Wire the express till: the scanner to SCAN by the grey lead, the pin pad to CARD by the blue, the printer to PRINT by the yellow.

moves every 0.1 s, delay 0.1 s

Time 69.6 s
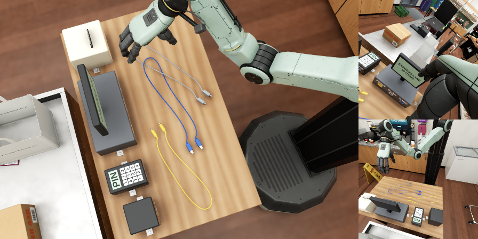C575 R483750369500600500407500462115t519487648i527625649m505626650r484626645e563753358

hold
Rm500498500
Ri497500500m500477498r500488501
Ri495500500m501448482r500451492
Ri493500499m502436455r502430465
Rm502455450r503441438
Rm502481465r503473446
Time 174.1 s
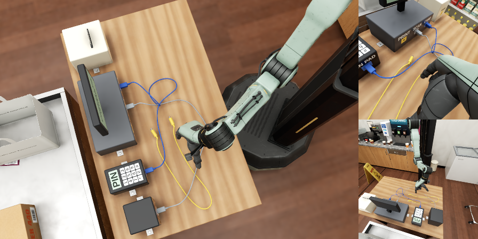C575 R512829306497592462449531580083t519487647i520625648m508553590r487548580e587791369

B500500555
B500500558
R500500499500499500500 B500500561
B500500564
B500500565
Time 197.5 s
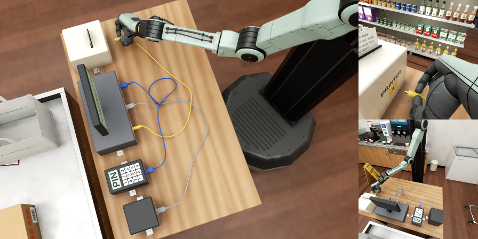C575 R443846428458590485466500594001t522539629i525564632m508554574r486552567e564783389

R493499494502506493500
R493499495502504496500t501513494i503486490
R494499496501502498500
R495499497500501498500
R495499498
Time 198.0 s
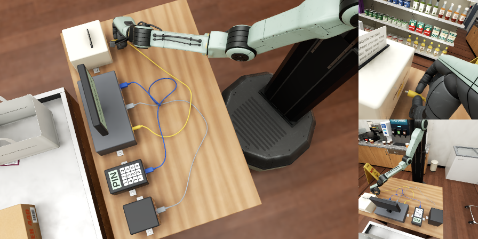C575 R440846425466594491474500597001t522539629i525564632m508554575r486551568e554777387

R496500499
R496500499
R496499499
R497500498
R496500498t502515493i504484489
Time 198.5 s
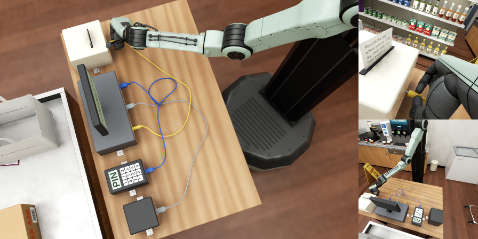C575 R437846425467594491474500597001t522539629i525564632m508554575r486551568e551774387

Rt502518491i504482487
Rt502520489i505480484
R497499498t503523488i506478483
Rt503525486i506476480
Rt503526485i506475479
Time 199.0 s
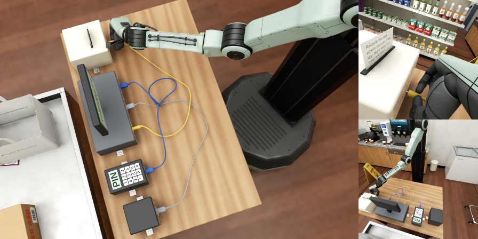C575 R437846424467594491474500597001t522539629i525564632m508554575r486551568e550774387

hold
R496499498
hold
R494499497
R492499495
R490499495
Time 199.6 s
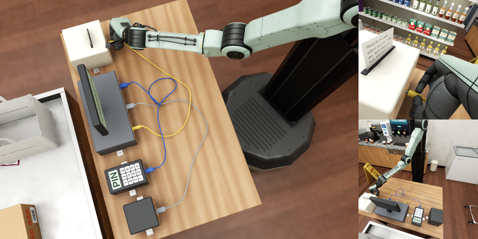C575 R437846424467594491474500597000t522539629i525564632m508554575r486551568e550773387

R489498494
R489498493
R488497492t506526485i506475480
R487497492
R488498492
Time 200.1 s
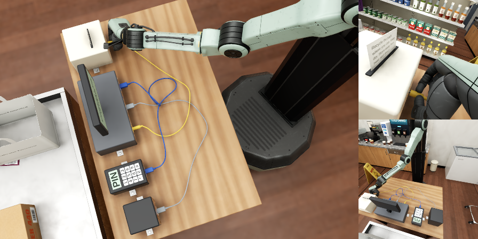C575 R435846423467594491475501597000t519541628i525564632m508554575r486551568e547771387

hold
hold
R493498495t506519490i505479485
R497498498t502507497i502492496
R500498499t500499500i500501500
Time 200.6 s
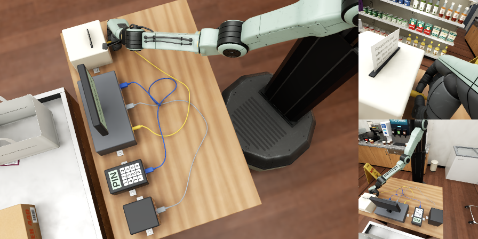C575 R435846423467594491475501597000t518541628i525565633m508554575r486551568e546771387

R501498500
R502499501t500499500
Rt500498500i500500499
Rt500496500i500502499
Rt501494500i499508499m500499504r500499503
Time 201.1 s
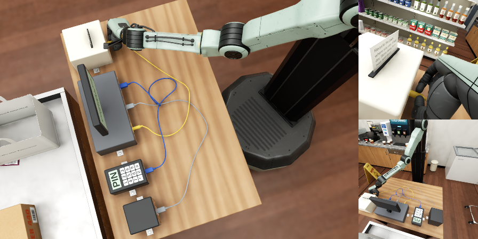C575 R435846423467594491474500597001t519540628i525566633m508554575r486551568e548772387

Rt502491502i498513499m500498508r500497507
R500500500t503494501i499510499m500498509r500497508
Rt502498500i499504499m500500507r500499507
R500499501t501502499i500500499m499501506r500500505
R502496501t501503500
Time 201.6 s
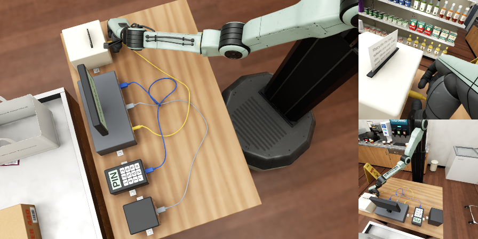C575 R435846424467594491474500597015t521531629i523579631m508552585r487548576e548772387

R505492501m500500503r500500502
R509487502
R514482505t500496500i499504500
R520478507t500492500i499508500
R526474509t500489502i499510500
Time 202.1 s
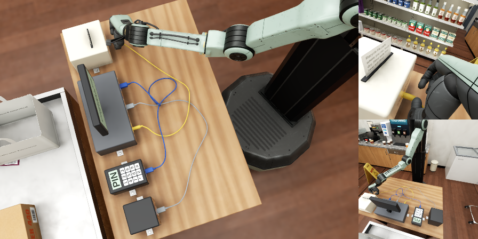C575 R439840425467594491474500597013t522533629i523579630m508552589r486549579e554777387

R530472510t498489505i498511505
R532470511500500500500t496490509i497510509
R533469511
R532471511t497497504
R528475510i500500501
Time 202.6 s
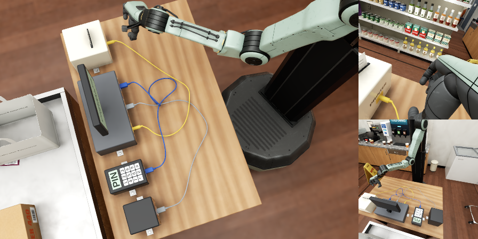C575 R455824430466594491474500597038t519517637i520596639m508552590r486549579e569786387

R521480507t499500501
R514486505t502500500
R508492503
R503497501t502500500
hold
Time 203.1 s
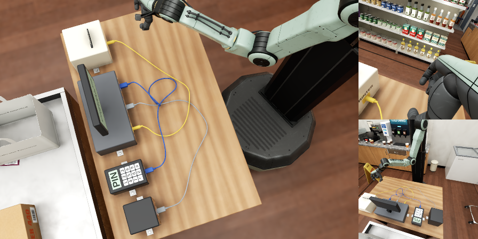C575 R466815433466594491474500597038t519517639i520596640m508552590r486549579e576789387

hold
hold
R499500494
R499501486500500501500t501501497i501498497
R498503476t502505491i502495491
R498504466499500501500t502508490i502492491
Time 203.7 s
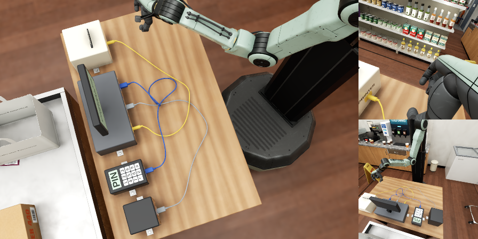C575 R466815431466594491474500597037t520517638i520595639m508552590r486549579e576790386

R497505456498500502500t502510494i502491495
R496508450499500503500t501510498i501491499
R496511447499500503500t500504498i500495498m500500499r500500499
R496512447499500502500t499494501i500499500m499500500r500500501
R496513448499499502500t500495500i500499500
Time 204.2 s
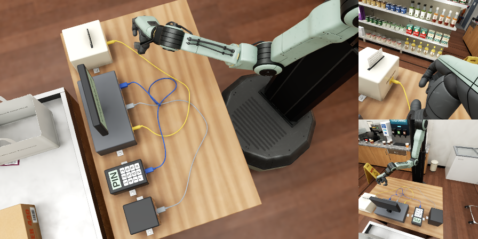C575 R463819407462592490475500597018t522530629i523582630m508552589r486549579e579791378

R496516448498499503500t500501500m500500501r500500501
R496518449498499503500i500498500
R496519449499498503500t500505500
R496520450499498504500t501504499i501495499m500500499r500500499
R497522452499498504500t501513496i502487495m500500497r500500496
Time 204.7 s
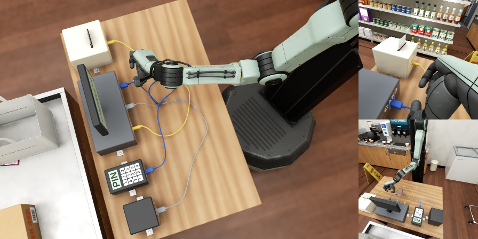C575 R460827378458590488473500596018t522529629i523581630m508552590r486549580e580792370

R497520458499498503500t500501500i500501500m500501500r500500499
R497516466499498503500m500500501r500500501
R498511477t500495502
R499508485499499501500
R500504493
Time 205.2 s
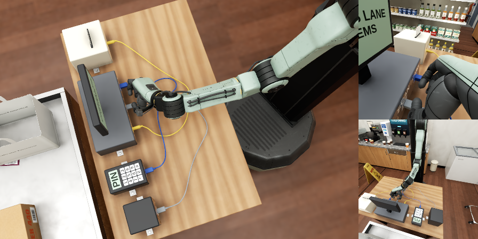C575 R458837357453587486471499596015t522532628i523580630m508552589r486549579e579791364

hold
hold
hold
R500500500
R500501500
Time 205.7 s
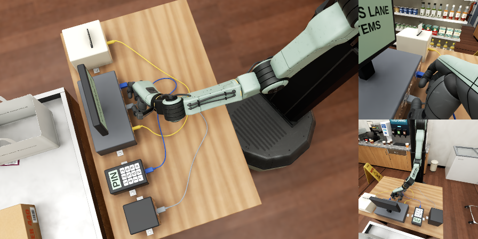C575 R458838355452587485470500595015t522532628i523581630m508552589r486549580e579791364

R500504500
R499507500
R499511499
R499514499
R498515499
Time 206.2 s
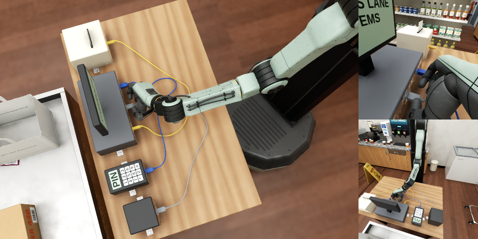C575 R458842355453587485470500595015t522532628i523581630m508552589r486549580e579790363

R498512499t500503500i500497500
R499508500t500505500i501496500
R500505500i501496500
Ri501496500
Ri500496500
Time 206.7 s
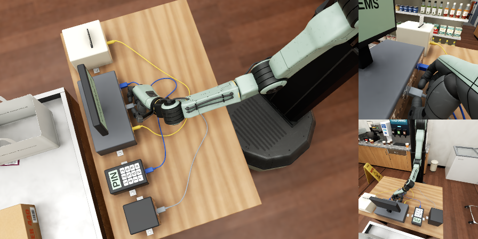C575 R457847355452587485470500595009t523537629i524577630m508552589r486549580e578790363

Rt500501500i500496500
Rt500502500i500496500
Rt500503500i500498500
Rt500499500i500499500
Rt500503498i501496498m500500499r500500499
Rt500506497i501493497m500500496r500500496
Rt501509496i502491496
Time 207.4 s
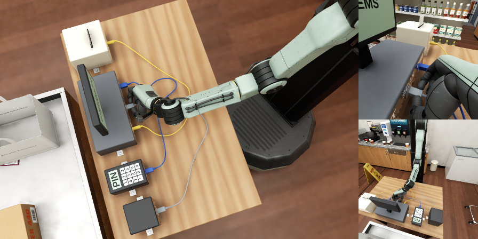C575 R457847355452587485470500595005t522538628i524572630m508552589r486549579e578790363

Rm500500496r500500496
R500499499499501500500t501514494i502487493m500500496r500500497
R499499499498502500500t503522489i504479488m500500496r500500497
R499500499498504500500t503525486i505476485m500500496r500501497
R498500498498505499500m500500496r500501497
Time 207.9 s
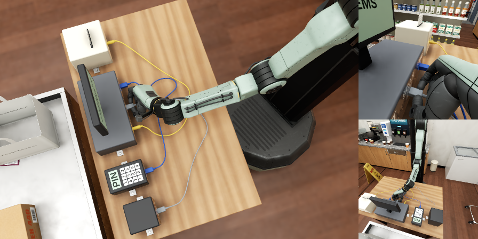C575 R457847355452587485473502596003t522539628i524571630m508552582r487549573e577790363

R497500497497504499500t504526485m500500496r500501497
R495499496497504499500i505475484r500501497
R493500495497504499500m500501498
R492500493497504499500
R492501493498503499500t506525486i505474483m500501498r500501499
